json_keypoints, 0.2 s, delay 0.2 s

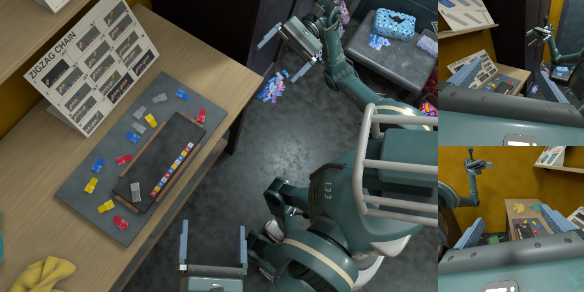R 403 -127 430, 11 99 -7, 96 -8 28, 110. L 282 313 471, 57 -82 -7, -79 -53 -31, 110. Base. Camera 238 428 1229, 17 -33 -93, -81 -59 6
{"right": {"points": [390.6, -246.4, 437.9, 341.0, -122.0, 411.5, 465.5, -132.7, 447.6]}, "left": {"points": [213.9, 411.3, 479.9, 231.0, 279.0, 451.2, 333.9, 347.4, 491.8]}, "base": [0.0, 0.0, 0.000]}

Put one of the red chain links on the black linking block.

{"right": {"points": [390.8, -246.1, 438.0, 341.2, -121.8, 411.6, 465.6, -132.4, 447.7]}, "left": {"points": [214.1, 411.6, 479.8, 231.2, 279.3, 451.1, 334.1, 347.7, 491.7]}, "base": [71.1, 65.5, 0.017]}
